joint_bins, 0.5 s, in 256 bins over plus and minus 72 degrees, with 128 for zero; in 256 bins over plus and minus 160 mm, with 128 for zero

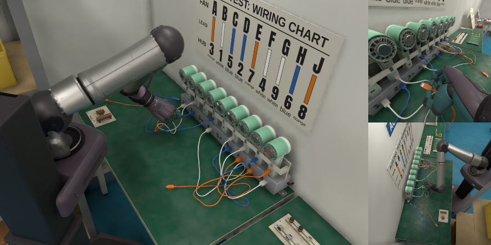R joints 47 72 45 110 61 -82 20, 495 -211 77, 51 -25 -82, -45 -89 -1, 4, tips 18 33 106, 18 60 108, 6 45 62, -10 43 55, -22 42 51. Torso joints 778. Base. Camera -459 -472 901, 73 17 -66, 24 -97 1

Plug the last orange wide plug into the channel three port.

125 141 123 106 133 128 132 0 128 127 129 128 129 129 128 128 128 128 128 128 128 128 128 128 128 128 128
